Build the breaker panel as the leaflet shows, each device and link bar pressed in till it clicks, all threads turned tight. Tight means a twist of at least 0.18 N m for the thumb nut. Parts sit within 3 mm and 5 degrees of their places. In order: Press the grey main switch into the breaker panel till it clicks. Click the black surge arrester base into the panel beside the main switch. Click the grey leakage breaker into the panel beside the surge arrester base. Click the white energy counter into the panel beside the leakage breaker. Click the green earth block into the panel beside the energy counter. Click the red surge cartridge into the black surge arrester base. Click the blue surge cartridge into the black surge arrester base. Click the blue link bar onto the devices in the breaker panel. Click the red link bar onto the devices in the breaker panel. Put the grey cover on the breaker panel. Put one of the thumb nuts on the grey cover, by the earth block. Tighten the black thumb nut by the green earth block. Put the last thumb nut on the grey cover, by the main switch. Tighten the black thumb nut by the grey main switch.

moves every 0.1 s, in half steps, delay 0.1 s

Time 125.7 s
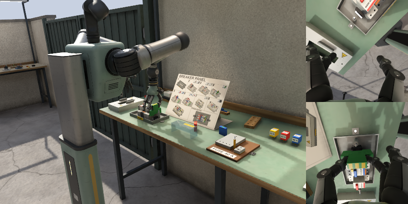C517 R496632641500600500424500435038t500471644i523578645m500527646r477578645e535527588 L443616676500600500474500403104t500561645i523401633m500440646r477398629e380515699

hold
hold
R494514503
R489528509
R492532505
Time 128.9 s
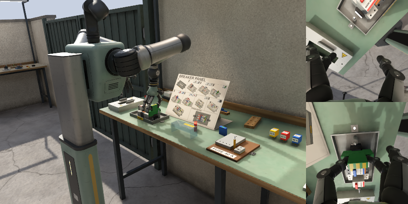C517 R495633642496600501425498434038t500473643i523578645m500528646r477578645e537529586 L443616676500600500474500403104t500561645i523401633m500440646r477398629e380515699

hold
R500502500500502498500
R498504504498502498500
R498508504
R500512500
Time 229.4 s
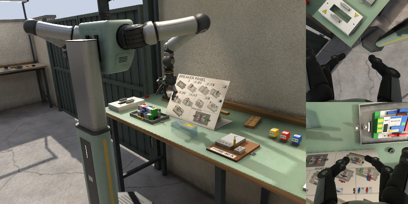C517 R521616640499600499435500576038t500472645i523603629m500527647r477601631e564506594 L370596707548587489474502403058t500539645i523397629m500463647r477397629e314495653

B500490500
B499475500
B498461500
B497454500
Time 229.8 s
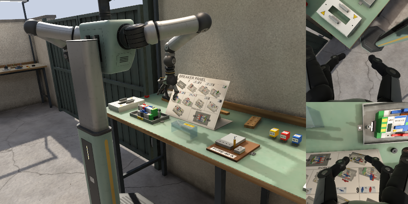C517 R525616636500600499435501576038t500472645i523603629m500527647r477601631e567506590 L373597703548587489475502403058t500539645i523397629m500463647r477397629e317495649

B497454499
B498464499
R491498507500500500500 B499480500
hold
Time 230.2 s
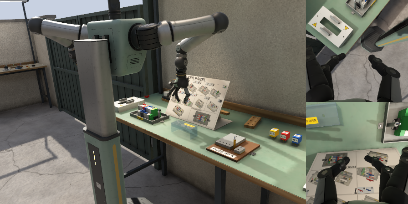C517 R538617620499600500436499577038t500472645i523603629m500527647r477601631e580506576 L387595687547588490474503403058t500539645i523397629m500463647r477397629e329495635

R485496515
hold
hold
hold
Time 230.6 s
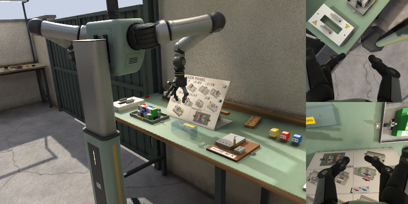C517 R536616623499600499436500576037t500472645i523603629m500527647r477601631e580506576 L385597690548587489474502403058t500539645i523397629m500463647r477397629e330495634

hold
hold
hold
hold
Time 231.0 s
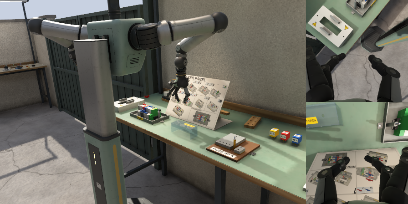C517 R538617621499600500436499577037t500472645i523603629m500527647r477601631e581506575 L387596688547587489474502403058t500539645i523397629m500463647r477397629e330495634

L496504504
L499520514505496508500t500504500m500496500
L503542530510492517500t500507500m500493500
L506562548514488525500t500510500m500490500
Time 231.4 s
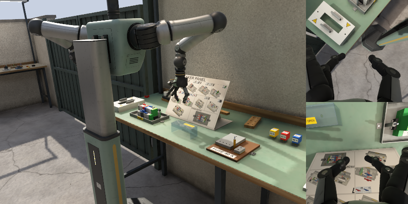C517 R537616621499600499436500577037t500472645i523603629m500527647r477601631e580506575 L386598690546588491476502403059t500539645i523397629m500463647r477397629e330496636

L507576562517484529500t500512500m500488500
L512578565516482527500t500513500m500488500e499550578
L524574562516480523500t500513500m500488500
L554552547513478509500t500513499m500488499
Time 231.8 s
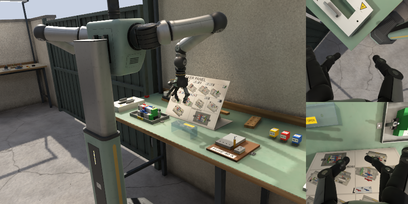C517 R538616621499600500436500577037t500472645i523603629m500527647r477601631e580506575 L387614703529596504485508401083t500551645i523397629m500450647r477397629e329504650

L585528531509476491500t500513499m500488499
L602510517508476479500t500513500m500488500e510538543
L605502509508478475500t500513500m500488500e507540532
L609500507506478473500t500511500m500490500e511540535
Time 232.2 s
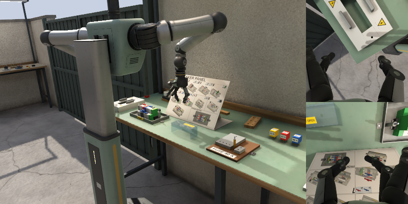C517 R537617621499600500436500577037t500472645i523603629m500527647r477601631e581506575 L406622712531594517506516401116t500567645i523397629m500434647r477397629e331513664

L609500508506476471500e518536545
L605502511506476471500e523528554
L607502511506478473500e535516577
L607498511506478473500e555496604
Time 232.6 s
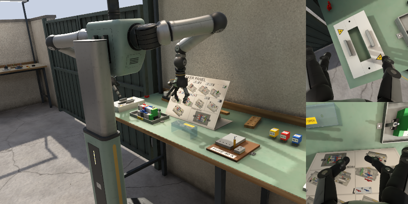C517 R537616621499600500436500577037t500472645i523603629m500527647r477601631e580506575 L430623715545585527526516405126t500575645i523397629m500426647r477397629e334521674

L601502507504476472500e572492614
L567502506502474474500e559496583
L522502504498470478500e536500545
L472500502494468482500e503492506
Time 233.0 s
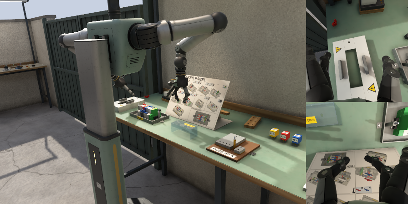C517 R538617622499600499436500577037t500472645i523603629m500527647r477601631e580506575 L448623718554575537546510412126t500576645i523397629m500426647r477397629e347520695

L440500501491468487500e482476483
L444506501491478491500e489478489
L464514499495486494500e502490504
hold
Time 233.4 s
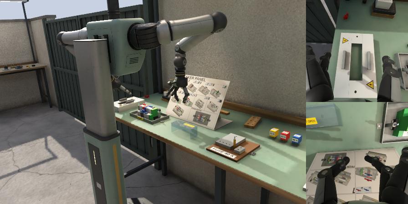C517 R537616621499600500436500577037t500472645i523603629m500527647r477601631e581506575 L438624719553573543563501422126t500576645i523397629m500426647r477397629e346517693

L498504500
L500498498
hold
hold
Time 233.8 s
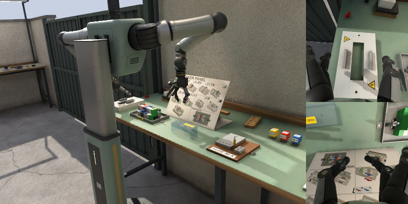C517 R538617621499600499436500577037t500472645i523603629m500527647r477601631e580506575 L437626719552573544565500424126t500576645i523397629m500426647r477397629e346517694

hold
hold
hold
hold
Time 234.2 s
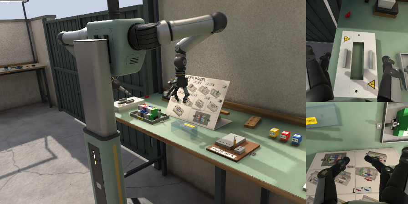C517 R537616621499600500436500577037t500472645i523603629m500527647r477601631e580506575 L437626719552573544565500424126t500576645i523397629m500426647r477397629e346517694

hold
L499498494
L501496492
hold
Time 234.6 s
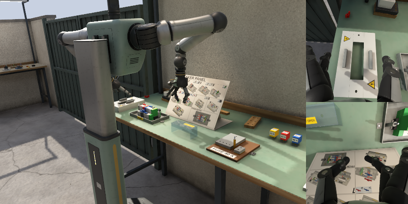C517 R537616621499600500436500577037t500472645i523603629m500527647r477601631e580506575 L437626719552573544565500424126t500576645i523397629m500426647r477397629e346517694

hold
L502502498
L506520495
L507540493500498500500t500498500m500502500
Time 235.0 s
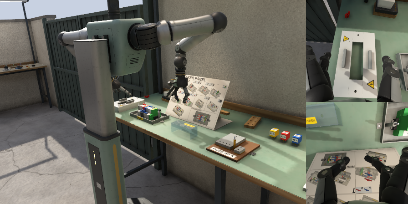C517 R537616621499600500436500577037t500472645i523603629m500527647r477601631e580506575 L437626719552573544565500424126t500576645i523397629m500426647r477397629e347517695

L510550495t500498501
L506548497t500490504i500502501m500516505r500503502
L502542496t500499500i500500499m500500499r500501500
L500530496t500497501i500500499m500504501
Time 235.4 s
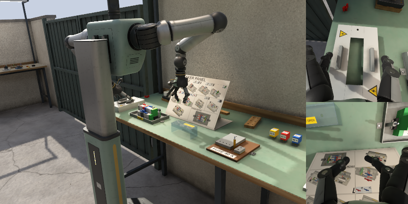C517 R537617621499600500436500577037t500472645i523603629m500527647r477601631e580506575 L439637718552573544565500424121t500572647i523399630m500433649r477399630e355524703

L500516496t500487503i500502502m500520503r500502502
Lt500502498i500499500m500497498r500498499
Lt500500499m500501500
Lt500490502i500503503m500517501r500503502
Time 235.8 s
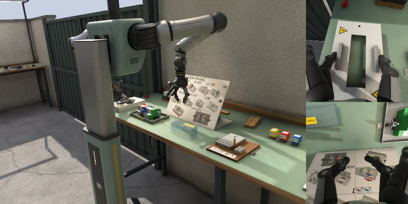C517 R537616621499600500436500577037t500472645i523603629m500527647r477601631e580506575 L439640718552573544565500424110t500567647i523398630m500439650r477398630e358527705

Lt500469503i500505504m500548498r500506505
Lt500502498i500499499m500493497r500499499
Lt500494500i500498498m500506500r500498499
Lt500478502i500502501m500533499r500502502
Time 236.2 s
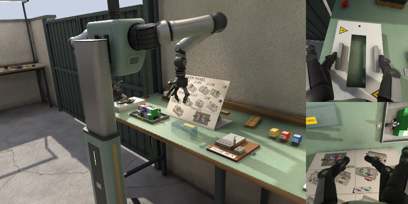C517 R537616621499600500436500577037t500472645i523603629m500527647r477601631e580506575 L439640718552573544565500424105t500565647i523400632m500441649r477400631e358527705

L500498496t500462500i500506505m500559491r500506505
Lt500461500i500506505m500559490
Lt500459497i500506505m500561486r500506505
Li500507505r500507505
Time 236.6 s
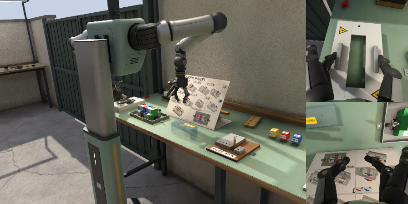C517 R537616621499600500436500577037t500472645i523603629m500527647r477601631e580506575 L439640718552573545565500424101t500562647i523404635m500443649r477404635e358527706

Li500507505
Li500507504r500505504
Li500506504r500505503
hold
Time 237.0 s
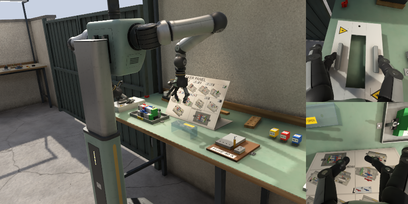C517 R537616621499600500436500577037t500472645i523603629m500527647r477601631e580506575 L439640718551573545565500424101t500561646i523412640m500443649r477410640e358527706

L500494498i500505503
L500474498i500502501r500503502
L500446496
Re500500498 L499422494500504500500i500501500r500503501e450446458
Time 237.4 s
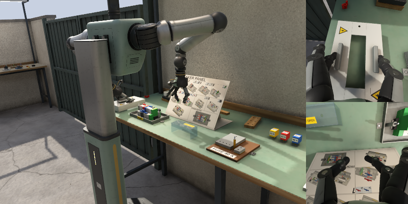C517 R537617621499600499436500577037t500472645i523603629m500527647r477601631e580506575 L439637718551573544565500424101t500561646i523417643m500443649r477415642e357526704

L501412492500510500500m500562486r500501500
L507422483500522502500
L518438474500532500500i500503501r500503501
L527458464500536500500
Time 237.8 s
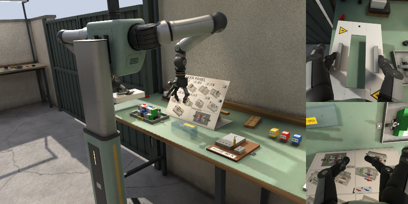C517 R537616621499600500436500577037t500472645i523603629m500527647r477601631e580506575 L440620716556574538556500417101t500561646i523418643m500443649r477416643e347514694

L532474455500536500500i500504501r500504502
L536488449500536500500i500503501m500561486r500504502
L537494447500536500500
L539496444500536498500
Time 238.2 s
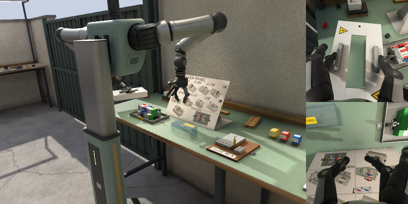C517 R537616621499600499436500577037t500472645i523603629m500527647r477601631e580506575 L447616706564574522532501405101t500562646i523422645m500443649r477419643e345510692

L537498445498536498500
L537498447498536500500
L537498447500536500500
L539498446500536500500
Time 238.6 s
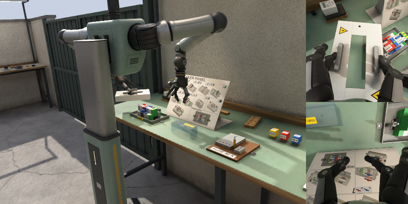C517 R537616621499600500436500577037t500472645i523603629m500527647r477601631e580506575 L456616694568573504505500400101t500562646i523423645m500444649r477419644e348513696

L539498446500536500500
L538498449500536500500
L537496447500536500500
L537496447500536500500
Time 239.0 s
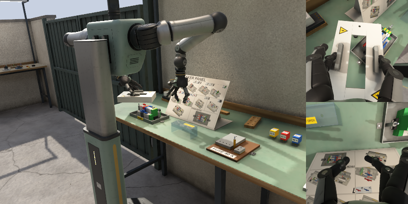C517 R537616621499600500436500577037t500472645i523603629m500527647r477601631e580506575 L464616683566573485478500402101t500562646i523423645m500444649r477419644e353519702

L539498446500536500500
L540498448500536500500
L539498446500536500500e564530541
L539498446500534500500e572528540
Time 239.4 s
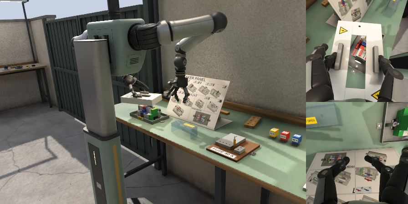C517 R537616621499600500436500577037t500472645i523603629m500527647r477601631e580506575 L473616671560573468452500412101t500562646i523423645m500444649r477419644e363527709

L542496448500534500500
L538498449500534500500
L534496453500532500500
L525498464500524500500
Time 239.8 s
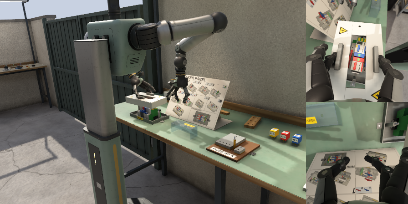C517 R537617621499600500436500577037t500472645i523603629m500527647r477601631e580506575 L481616660549573453431500427101t500562646i523423645m500444649r477419644e378533717

L516496477500514500500
L507496487
hold
L498498498
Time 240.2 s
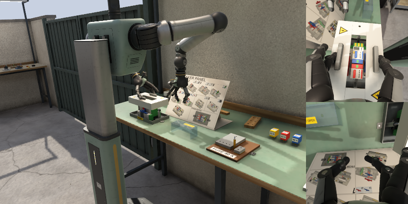C517 R538617621499600500436500577037t500472645i523603629m500527647r477601631e580506575 L484616656545573449425500434101t500562646i523423645m500444649r477419644e387535720

hold
hold
L497516492500502498500
L497532486
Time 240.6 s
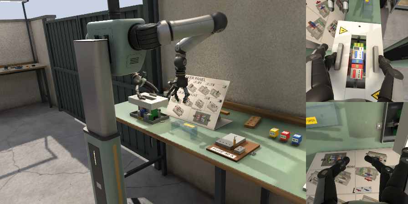C517 R537616621499600500436500577037t500472645i523603629m500527647r477601631e580506575 L484616656545573449425500434101t500562646i523423645m500444649r477419644e387535720

L497542488
L499544494
L498536498
L498524498
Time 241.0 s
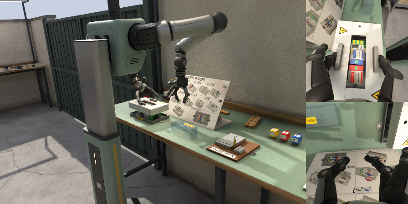C517 R537616621499600500436500577037t500472645i523603629m500527647r477601631e580506575 L484626654545573448424500435101t500562646i523423645m500444649r477419644e389540720

L498512498
hold
hold
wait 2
L500506498500500498500
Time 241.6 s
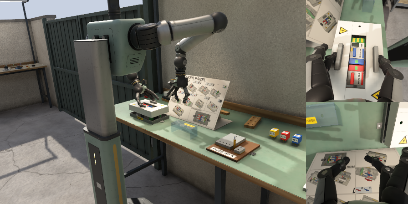C517 R537616621499600500436500577037t500472645i523603629m500527647r477601631e580506575 L484628654545573448424500435101t500562646i523423645m500444649r477419644e389542719

L500514500
L500518498
L500516498
L500508498
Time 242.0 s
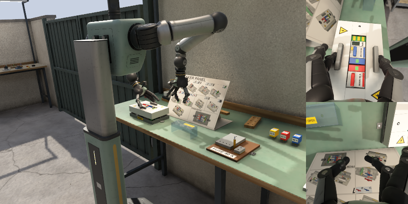C517 R537616621499600500436500577037t500472645i523603629m500527647r477601631e580506575 L484632655546572448424501435101t500562646i523423645m500444649r477419644e390543719

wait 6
L498498498
hold
hold
hold
L500502498
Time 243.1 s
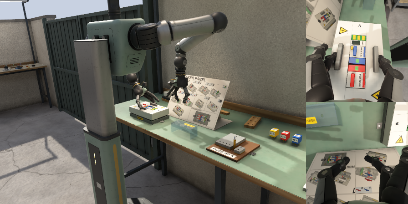C517 R537616621499600500436500577037t500472645i523603629m500527647r477601631e580506575 L484633655546572448424501435101t500562646i523423645m500444649r477419644e390544719

L500506498
L498508498
L498508498
hold
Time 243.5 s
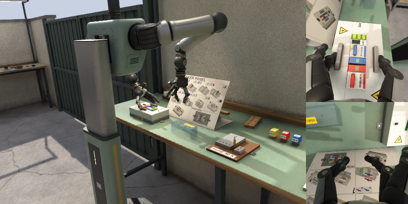C517 R537616621499600500436500577037t500472645i523603629m500527647r477601631e580506575 L484634655546572448424501435101t500562646i523423645m500444649r477419644e390545719

hold
L498502498502500500500t500469501m500547494r500503501
L500498500t500489502m500516501r500501500
Lt500501500m500499500r500499500
Lr500499500
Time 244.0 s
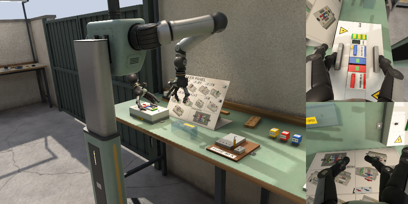C517 R537617621499600500436500577037t500472645i523603629m500527647r477601631e580506575 L484634655546572448424501435102t500563646i523423645m500443649r477419643e391545719

L498496496m500499500
Lt500500501r500501500
Lt500503501i500498499m500497501r500499500
Lt500507500i500491495m500492500r500493496
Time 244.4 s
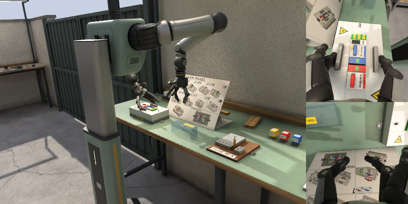C517 R537616621499600500436500577037t500472645i523603629m500527647r477601631e580506575 L484634655546572448424501435106t500565646i523423645m500441649r477418643e390545719

Lt500507499i500486492m500489499r500486492
Lt500504499i500482489m500493498r500485490
R496500502t500498500m500502500 L500494500i500485491
R486502521t500494500m500505500 L498474502i500491494r500492493
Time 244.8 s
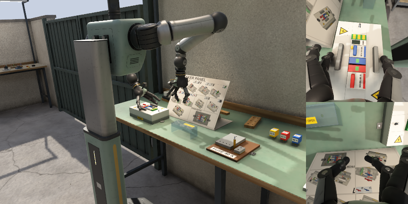C517 R537616621499600500436500577037t500472645i523603629m500527647r477601631e580506575 L484634655546572448424501435122t500571645i523411638m500431648r477406637e390545719

R472504543500502500500m500506500 L495452508i500494495m500499499r500496496e486470505
R458506566500504500500m500504500 L483448534i500496496r500496496e470454505
R447508581 L469454561
R443508587502504498500 L461470578i500497498r500493494
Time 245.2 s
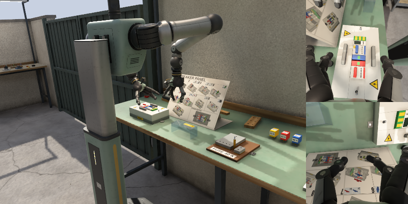C517 R531618632499600499437500578048t500467645i523603629m500532647r477601631e577507586 L482625660546573449424502435123t500571645i523400630m500431647r477402634e386539719

R443508587e450512593 L457482584
R445508587500504500500 L455486586r500496496
R447510585500504500500 L457488586
R449510583502504500500 L459488586
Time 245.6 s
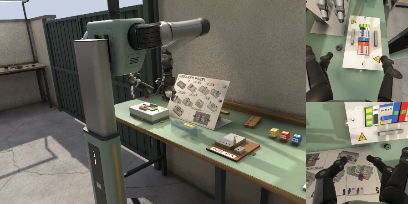C517 R520620650499600499439500579048t500466645i523603629m500532647r477601631e566510607 L473621677546572449424502435123t500571645i523397629m500430647r477397629e375530716

R447508585502504500500 L459488586
R447510585e430514568 L459488584
R449518581502502498500 L459488584
R458536566502504498500 L461490582
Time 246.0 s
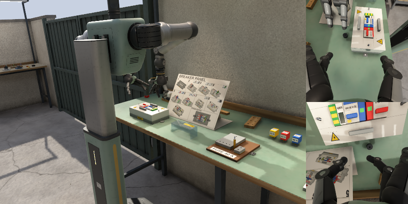C517 R507623671500600499441501581048t500466645i523603629m500532647r477601631e552515622 L463618698546572449424502435123t500571645i523397629m500430647r477398629e369526713

R470554545502504500500 L464490573
R488552521 L474490552
R496540504502502500500 L485492531
R502520496 L493496513
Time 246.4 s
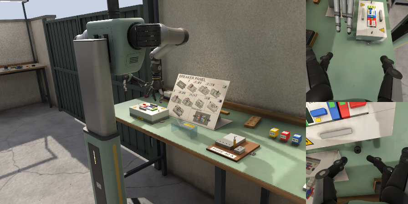C517 R501633680500600499443501582048t500466645i523603629m500532647r477601631e541523630 L456617713546572449424502435123t500571645i523397629m500430647r477398629e368524713

hold
L498500498500498500500
hold
L500498496
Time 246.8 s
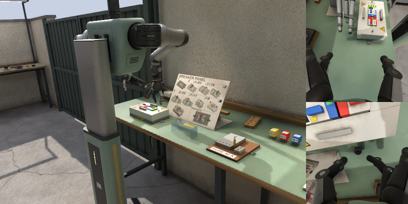C517 R501635680500600500444500583048t500466645i523603629m500532647r477601631e540525630 L456617714546572449425502434123t500571645i523397629m500430647r477398629e368524713

hold
hold
hold
hold
hold
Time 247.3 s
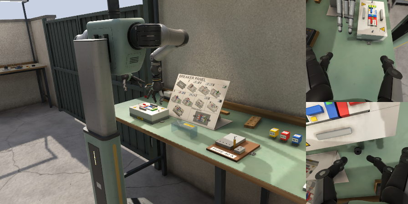C517 R501635680500600500444500583048t500466645i523603629m500532647r477601631e540525630 L456617714546572449425502434123t500571645i523397629m500430647r477398629e368524713

R500498496
hold
R502498496
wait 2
R500520500500496500500
R500542502502494500500t500501500m500498500
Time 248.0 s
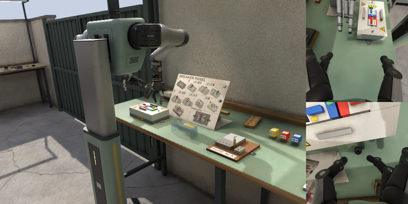C517 R501635680500600500444500583048t500466645i523603629m500532647r477601631e540525630 L456617714546572449425502434123t500571645i523397629m500430647r477398629e368524713

R500552502502496500500t500500501m500499500
R502552500500498500500t500504500i500498502m500494499r500501499
R502542498t500501500i500501500m500499500
R502530496m500499500e494534497
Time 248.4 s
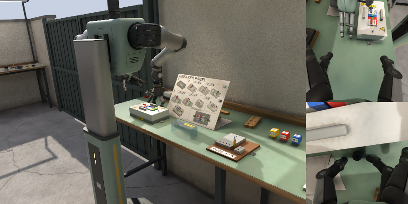C517 R502646681500600500441500581044t500467645i523602629m500529646r477601631e537532630 L456617714546572449425502434123t500571645i523397629m500430647r477398629e368524713

R500514496t500505499i500499501m500494499r500501499
R500504496t500501500i500499500m500499500r500502498
Rt500502500m500497500
Rt500506499i500499501m500492498r500499500
